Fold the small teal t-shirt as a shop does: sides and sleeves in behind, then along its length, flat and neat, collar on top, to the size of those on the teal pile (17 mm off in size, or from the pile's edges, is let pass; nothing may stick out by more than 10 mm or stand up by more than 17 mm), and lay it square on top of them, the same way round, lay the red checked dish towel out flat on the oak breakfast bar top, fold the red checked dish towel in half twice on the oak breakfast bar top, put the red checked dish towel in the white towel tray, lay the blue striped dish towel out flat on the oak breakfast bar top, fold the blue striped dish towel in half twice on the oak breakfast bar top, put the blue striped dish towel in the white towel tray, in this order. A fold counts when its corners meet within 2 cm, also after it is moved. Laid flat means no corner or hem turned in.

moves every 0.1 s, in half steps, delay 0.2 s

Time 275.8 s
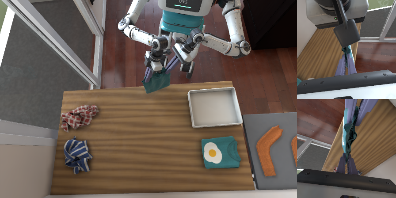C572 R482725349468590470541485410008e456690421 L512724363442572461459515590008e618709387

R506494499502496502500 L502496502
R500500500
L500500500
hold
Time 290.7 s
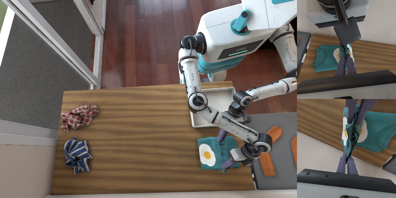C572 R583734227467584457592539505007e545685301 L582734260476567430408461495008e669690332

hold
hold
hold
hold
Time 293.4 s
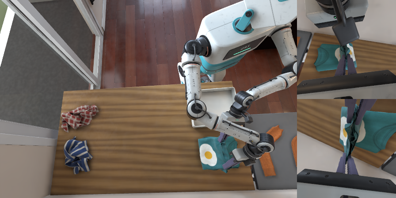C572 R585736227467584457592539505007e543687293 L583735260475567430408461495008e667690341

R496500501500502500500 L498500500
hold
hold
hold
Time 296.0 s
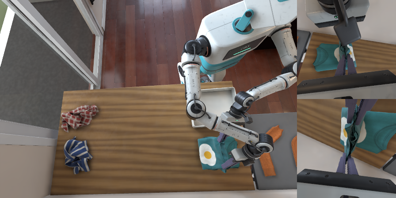C572 R585736227466584458592539504007e542687293 L584736260474567431408460496008e668691341

R525502501501498504500 L523502501499498504500
R523502501501498504500 L523502501
R525502501 L525504501501500504500
R525504501499500504500 L523504501501500504500
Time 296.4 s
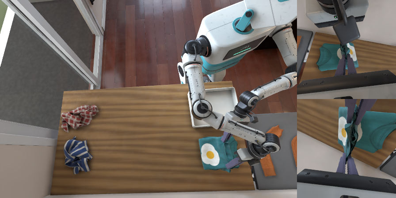C572 R590737228464583458591542505007e549687293 L589736260473566430410458495008e673693342

R525512501499500506500 L523512501499500504500
R523520501499500506500 L523520501499500506500
R523524501499500504500 L523524501499500506500
R523524501499500504500 L523524501499500506500e523514511
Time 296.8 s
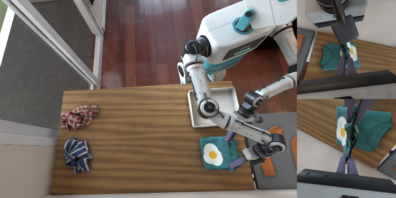C572 R596739228461582457589545505007e556687294 L594738261471565430411455495008e679695344

R523524501499500506500 L523524501499500506500e525512513
R521522502499500506500 L521522502499500506500
R513512501 L513514501
hold
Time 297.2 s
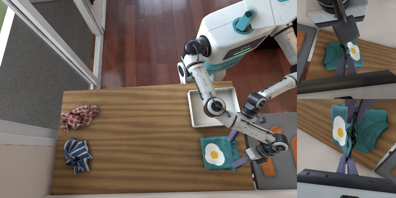C572 R601745228457579457587550505007e567690297 L600744261467563430413450495008e686699347

hold
R500500500
hold
hold
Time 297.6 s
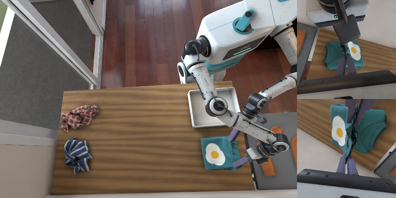C572 R602745228457579457587550505007e567690297 L600745261467563430414450495008e686700348

hold
R506500501498498500500 L506500501500500502500
R515502501496498501500 L514500499499500504500
R516502500496498501500 L516502500499500506500
R515502501496498501500 L516504500499500506500
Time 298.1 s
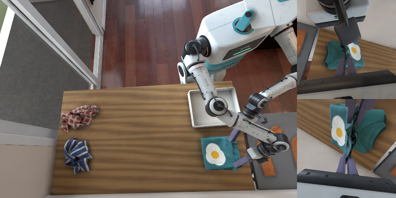C572 R603745228457579456587550505007e568691297 L602745261466563430414449495008e688700348

R513508501 L513510501499500506500
R511516502498498500500 L510516500500500508500
R508520500496498501500 L508520500500500508500
R508522500497498503500 L510520500500500508500
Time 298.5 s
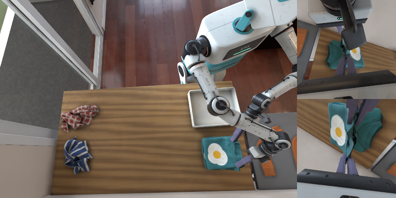C572 R606747228458578453586550505007e570692298 L604747261463561430417444495008e691703351

R510520500 L510520500498500511500
R510520500498498500500 L508520500498500511500
R506520501496498501500 L506520501500500508500
R504520501497498503500 L504520501500500508500
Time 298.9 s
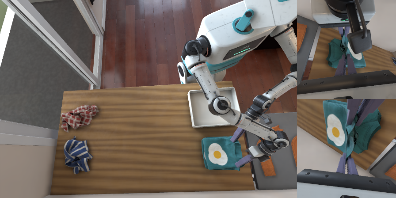C572 R608751228457576452586551505007e572694299 L606751261459558429421439496008e693707353

R504520501497498503500 L504520501500500510500
R504520501497498503500 L506520501500500510500
R502520500498498502500 L504520499498500509500
R502518500498498502500 L502520500498500509500e504514509
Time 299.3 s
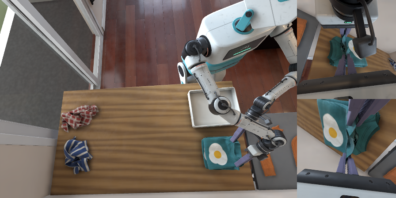C572 R609757228457574448585553505007e574697301 L608756261455555429426433496008e695712357

R502510500498500502500 L502512500e503504503
Le500502502
R500502500
hold
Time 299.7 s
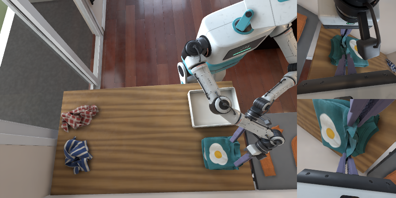C572 R609759228456573448584554505007e575698302 L608758261453552429428431496008e696715358

hold
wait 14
R499504504 L499504504
R499506506500500500508 L499506506500500500508
R497504505 L497502505
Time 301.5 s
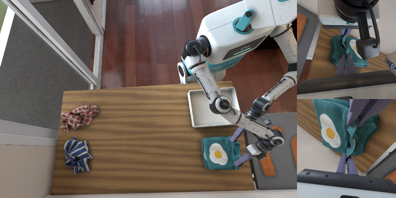C572 R609759228456573448584554505007e575698302 L608759261453552429428431496008e696715358

R494500501500500500515 L494498501500500500515
R492496500 L492494500
R492496500500500500522 L494494499500500500507
R494496499 L494492499
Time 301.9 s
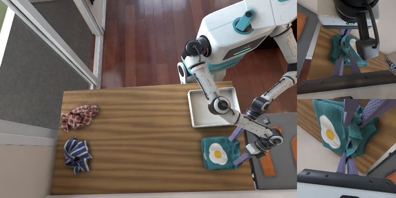C572 R609759229456573448584554505014e574699301 L607759262453552429428431496023e696715359

R496494501 L496492501
R508488507 L510492506
R519484512 L523490511
R526480517 L529488512
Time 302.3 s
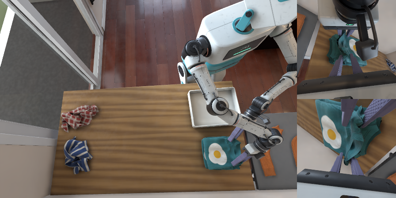C572 R607758229456573448584554505029e571698300 L606757262453553429428431496030e695715358

R526480517 L529488512
R524480515 L529490512
R524478517 L528488516
R523468521 L528474523e533476517
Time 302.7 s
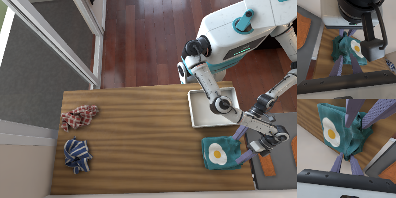C572 R613754233456573448584554505029e575697301 L613755265453552429428431496030e700713361

R524456525 L527460529
R522450526 L525454531
R520454524 L523458530
R512472516 L514476517
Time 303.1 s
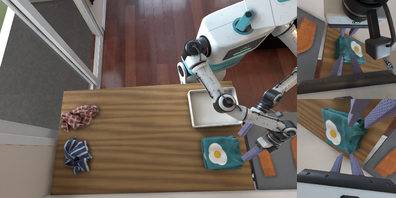C572 R619744239456573447584554505029e579692302 L620747271453552429428431496030e709708367

R503492505
hold
hold
hold
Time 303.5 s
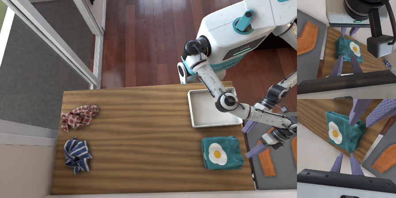C572 R620741241456573448584554505029e580690303 L622744273453552429428431496030e712706369

L500500500
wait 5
R478500495501506487497e463492480
R457500491503514475500
R446500489503516469500
R447502491504516470491
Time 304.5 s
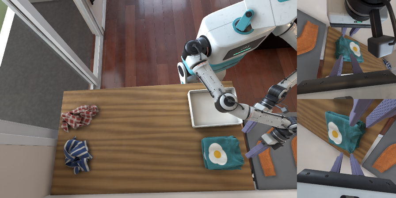C572 R617741240459575449587549502029e572690299 L622743273453552429428431496030e712706369

R448500489504516470500
R448502489506516470496
R447502491504516470500
R449500491504516470497
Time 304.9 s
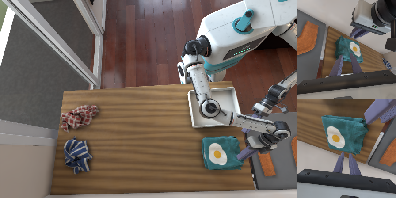C572 R607741238471584454595530493019e557691295 L622744273453552429428431496030e712706369

R448500489504516470500
R453500490504514472500
R470502494502508483500
R491500498
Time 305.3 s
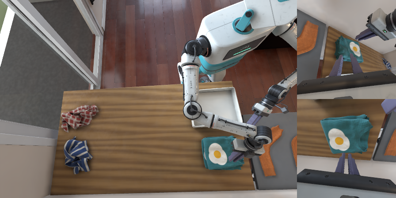C572 R596741236486590459598507482012e538694294 L622744273453552429428431496030e712706369

hold
hold
R505516503497514495503
R512532508495526489496
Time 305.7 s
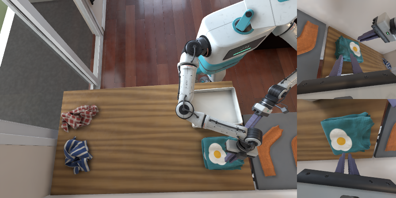C572 R592741235492591460598500478012e532695295 L622744273453552429428431496030e712706369

R514538509495530487500
R514538507495530487495
R514538509495528487500
R512536508495526487500
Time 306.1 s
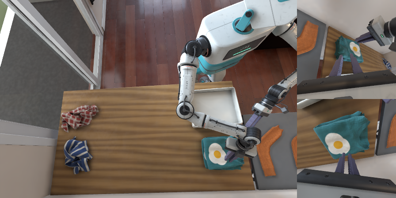C572 R594746236491591459593492463012e533699295 L622744273453552429428431496030e712706369

R507534505496516493500
R502534502500506498500
R500534500
R500534500
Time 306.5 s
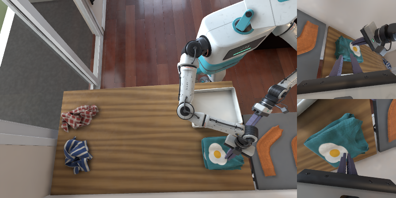C572 R596755238491590457583483447004e534704296 L622744273453552429428431496030e712706369

R500534500
R502530500500500500517
R506526499500500498500
R513524493499500494533
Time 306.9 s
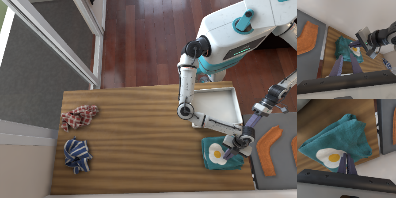C572 R596761238491590457583483447004e534707297 L621743274453552429428431496030e711706369

R518522490499498494500
R520522489501498496540
R522522487505498503540
R524522488508498508540
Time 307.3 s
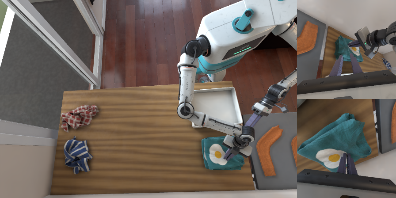C572 R598761236492589455582480447005e536708297 L621743274453552429428431496030e711706369

R524522488508498508540
R521524491508498507540
R511526495508498508540
R510526498508498507540
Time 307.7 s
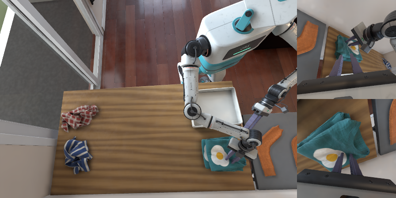C572 R602761234488590458584486447034e544706296 L622743274453552429428431496030e712706369

R505528497505500505536
R502526498505502505500
R496514499
R496498501
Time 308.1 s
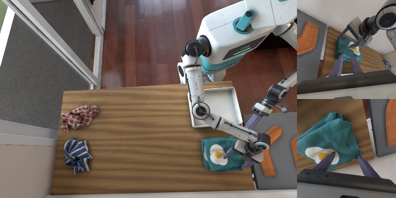C572 R607761232484591461585493448095e553704296 L622743274453552429428431496030e712706369

R496482501
R494470499
R484458502
R472452502
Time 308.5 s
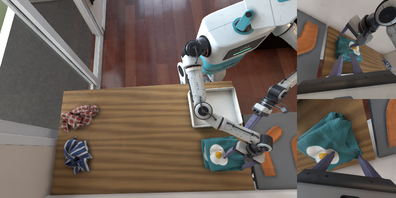C572 R606759232482591463585495447097e554702296 L621744273453552429428431496030e711706369

R468450503e463474492
R470452503
R480470502
hold
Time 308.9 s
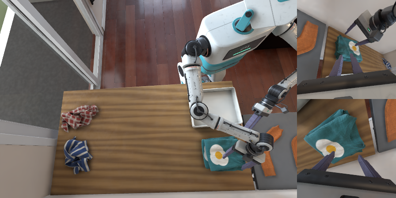C572 R601749232483591462585494447097e548698294 L621743273453552429428431496030e712706369

hold
hold
R491504504503512495503
R479506509508524490504
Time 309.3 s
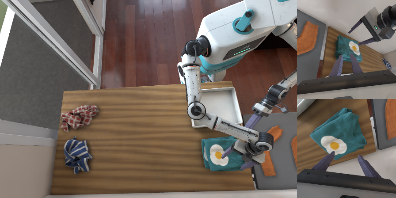C572 R599745233483591463585494447097e546696294 L622744273453552429428431496030e712706369

R474508510510530488500
R474506510508530490506
R475506510508530490500
R475506510510530490500
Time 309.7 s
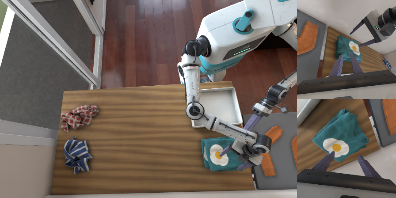C572 R594747234484594471573492432102e543698294 L622744273453552429428431496030e712706369

R475506508510530488500
R475506508508528488504
R475506510508528490500
R475506510508530490500
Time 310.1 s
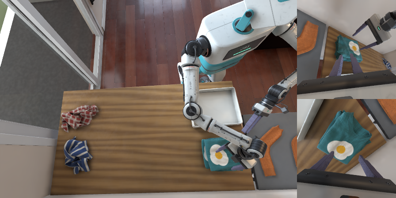C572 R589748236486597479557491419103e541699294 L622744273453552429428431496030e712706369

R475508510508530490500
R475506510510528488504
R475506510510528488500
R475506510508530490500
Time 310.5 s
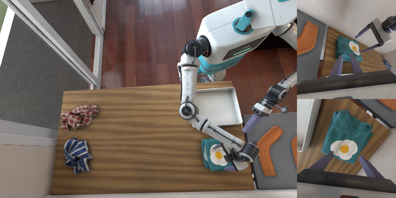C572 R584749238490599488537492407107e536700295 L622744273453552429428431496030e712706369

R475506510508530490500
R479508509508526490500
R487520505505516493500
R496532501502506498503
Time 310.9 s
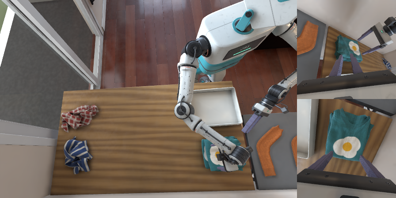C572 R579750240497600496514496401111e531703296 L622744273453552429428431496030e712706369

R500538500
R500538500
R500538500
R500534500
